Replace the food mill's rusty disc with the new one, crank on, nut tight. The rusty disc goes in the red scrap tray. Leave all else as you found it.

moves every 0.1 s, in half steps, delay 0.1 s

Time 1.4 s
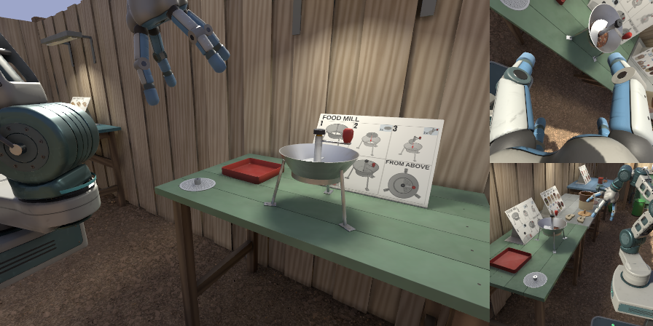C516 R474491380541589522565489425160t500407658i593500658m500593658r407500658e389461345

hold
B500500497
B500500488
B500500475
B500500463
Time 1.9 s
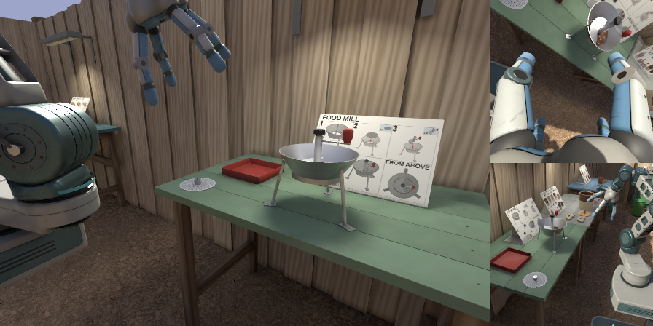C516 R474491377541589521563489423160t500407658i593500658m500593658r407500658e389461345

R500500498 B501500453
B501500444
B500500436
B500500431
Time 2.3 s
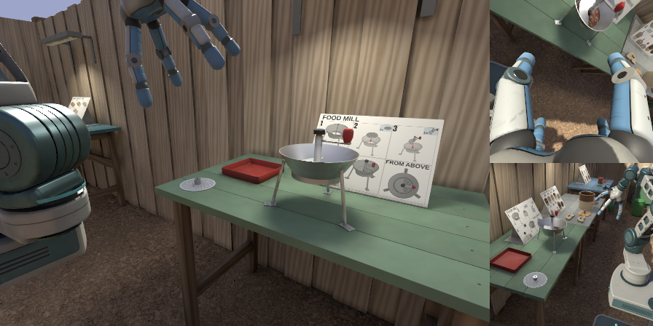C516 R478491364544589516553489416160t500407658i593500658m500593658r407500658e388461343

R500500498 B501500427
B501500425
B500500425
B500500427
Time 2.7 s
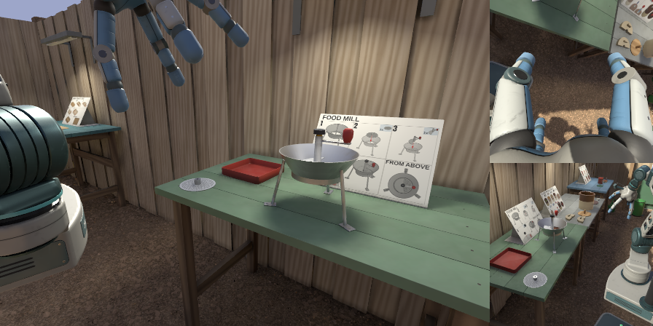C516 R479491338546589504530489405160t500407658i593500658m500593658r407500658e387461340

B501500430
B501500436
B500500444
B500500454
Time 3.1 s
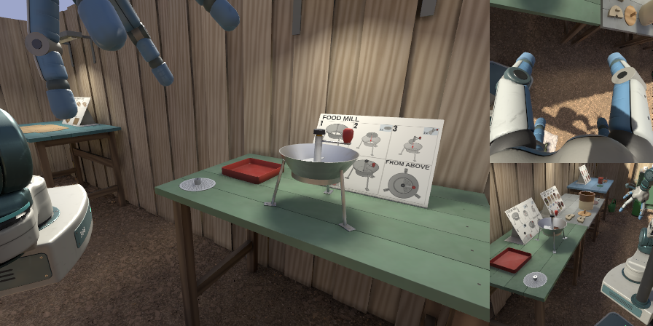C516 R474491317546589495510489401160t500407658i593500658m500593658r407500658e385461338

R500500502 B501500464
B501500475
B500500487
R500498502 B503500496
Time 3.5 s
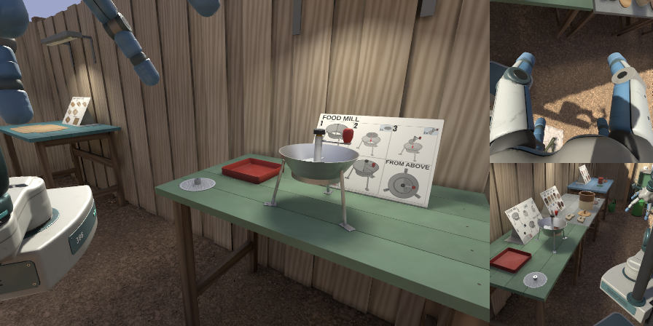C516 R471491307545589490500489401160t500407658i593500658m500593658r407500658e384461337

B514500497
B529500492
B543500487
B551499484
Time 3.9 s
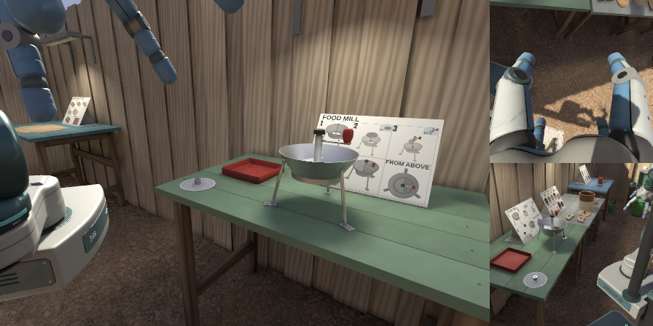C516 R476491308546588490498489401160t500407658i593500658m500593658r407500658e390461339

B554499482
B553499483
B547499486
B537500489
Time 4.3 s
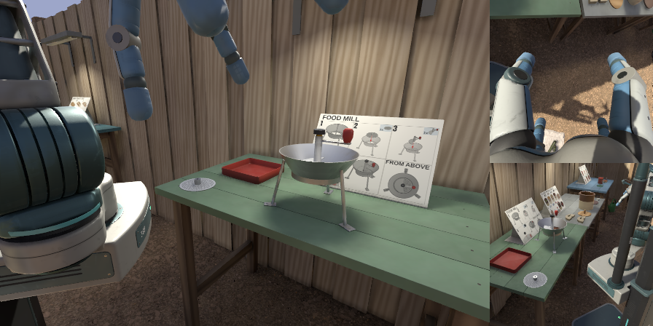C516 R499491309545589487493489401160t500407658i593500658m500593658r407500658e412461345

B523500495
hold
hold
hold
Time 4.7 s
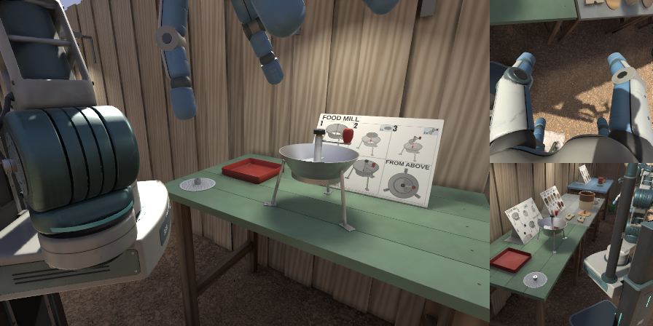C516 R506491310544589486491489401160t500407658i593500658m500593658r407500658e422461347

hold
hold
hold
R509504523504502503500t500508500i492500500m500492500r508500500
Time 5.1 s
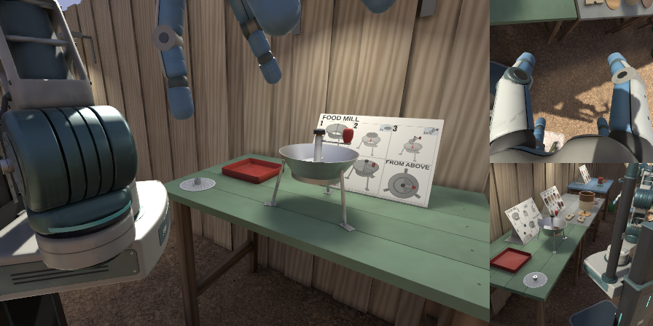C516 R506491310544589486491489401160t500407658i593500658m500593658r407500658e422461347

R522510549505506505500t500512500i488500500m500488500r512500500
R533514573509510505500t500511500i489500500m500489500r511500500
R539516590513512508500t500511499i490500499m500490499r510500499
R538516596515512508500t500511500i489500500m500489500r511500500
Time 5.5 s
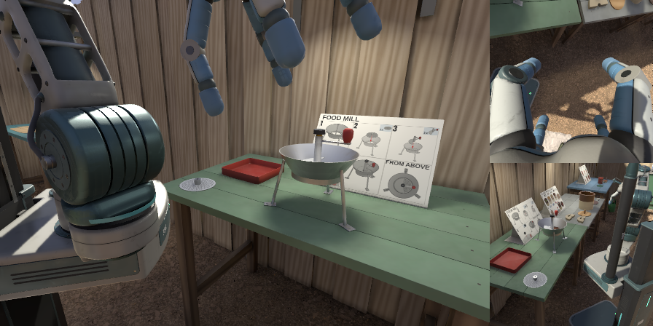C516 R511494321541591489486494401143t500419658i581500658m500582658r418500658e424462349

R541516600515510508500t500511500i489500500m500489500r511500500
R541516600517510508500t500512500i489500500m500489500r511500500
R542516598517510508500t500511500i489500500m500489500r511500500
R542516596515510510500t500511500i489500500m500489500r511500500
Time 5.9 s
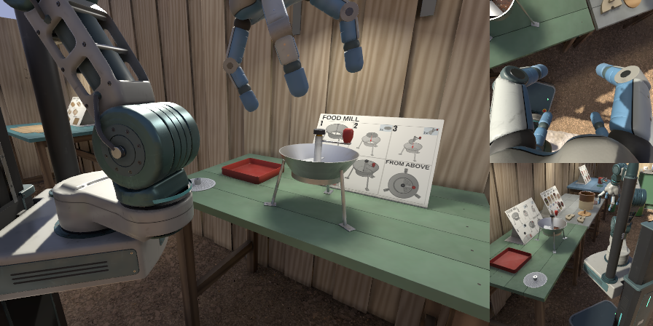C516 R519497343534594497478505403115t500434658i569500658m500569658r431500658e431462353

R541516600515510510500t500512500i489500500m500489500r511500500
R541516600515510510500t500512500i489500500m500489500r511500500
R542514596513510510500t500512500i488500500m500488500r512500500
R544516598511510511500t500512500i488500500m500488500r512500500e562478522
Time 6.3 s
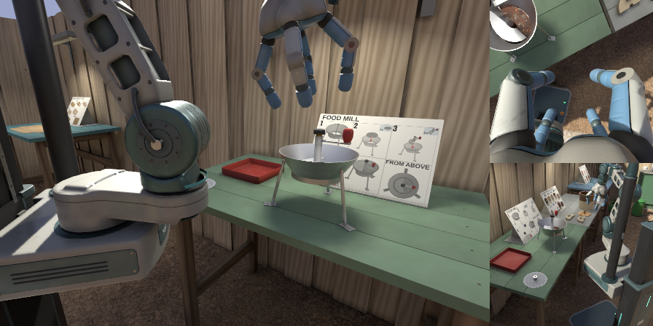C516 R528500364526596504469512406088t500449658i556500658m500556658r444500658e441458356

R543516600509510511500t500511500i488500500m500488500r512500500e565478525
R542516598509510511500t500506500i488500500m500488500r512500500e568480523
R540516598507510511500t500503500i494500500m500494500r506500500e574484524
R541516600505510511500t500502499i498500499m500498499r502500499e577488530
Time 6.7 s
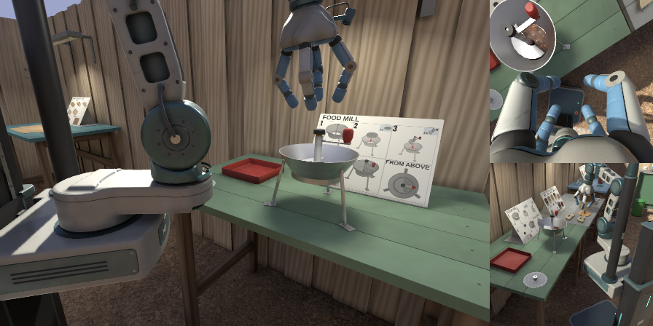C516 R536504386517598508460514409062t500461658i541500658m500542658r459500658e456453361

R541516600503510510500t500501500i498500500m500498500r502500500e580494539
R542518598501510510500i498500500m500498500r502500500
R540520598499510510500
R540522598497512508500
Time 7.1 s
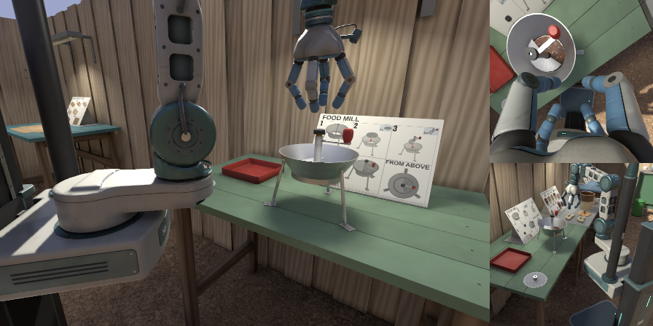C516 R545508407509599507452511413058t500462658i539500658m500539658r461500658e473452369

R542522598495512507500
R540526596495514507500
R539532590495514507500
R528534566495512505500
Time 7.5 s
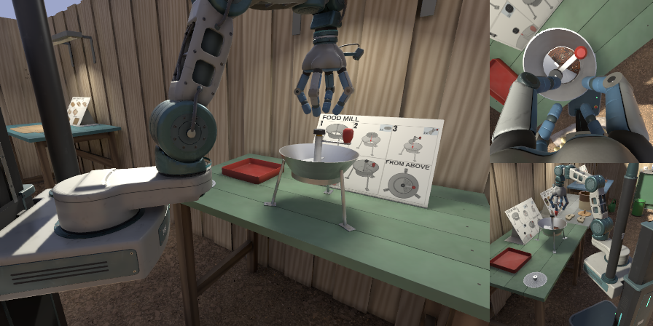C516 R553514428503600503443504418058t500462658i539500658m500539658r461500658e489456386

R517530541496510503500e522520551
R510516515e504510531
R503504504e498502512
hold
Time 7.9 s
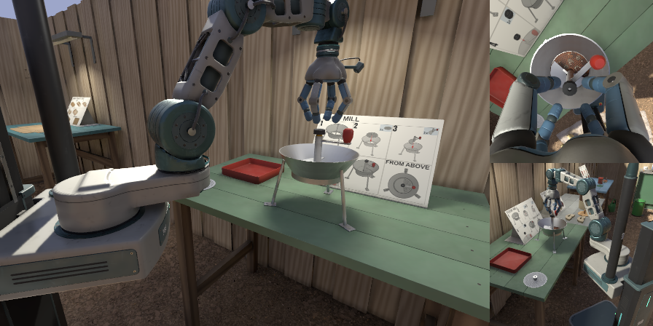C516 R556519436500600500438500421058t500462658i539500658m500539658r461500658e496461397

R500498498500500500500
hold
R500500500
hold
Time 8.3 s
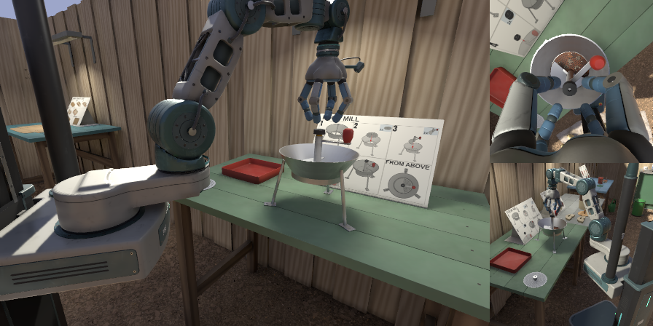C516 R556519436500600500438500421058t500462658i539500658m500539658r461500658e496461398

hold
R496512501500512500500t500506500i494500500m500494500r506500500
R494524503500524500500
R493532505500530500500t500506500i494500500m500494500r506500500
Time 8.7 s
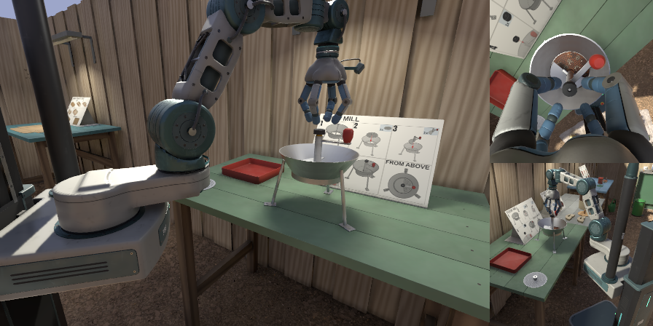C516 R556521436500600500434500425052t500465658i536500658m500536658r464500658e495461398

R496534503500530500500t500506500i494500500m500494500r506500500e487494510
R497534504500528500500t500506500i494500500m500494500r506500500e478496529
R498530502500524500500t500506500i494500500m500494500r506500500e474502543
R496518501t500506500i494500500m500494500r506500500e480504530
